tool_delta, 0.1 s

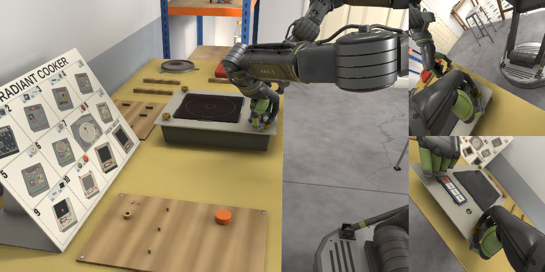R 197 441 1074, 0 100 -1, -99 0 -16, 8, tips 18 31 106, 18 62 108, 6 45 64, -10 42 57, -22 41 52. L 155 440 866, -1 100 -2, -65 -2 -76, 8, tips 18 -31 106, 18 -62 108, 7 -45 65, -10 -42 57, -22 -41 52. Base. Camera 506, 0 47 88, 100 0 0

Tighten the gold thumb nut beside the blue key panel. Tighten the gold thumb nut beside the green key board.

R499499501500499537496t500501499i501495498m500500501r500499501l500500501 L501500500499500537497t499500499i501505497m500500500r500501500l500500500 B500500500
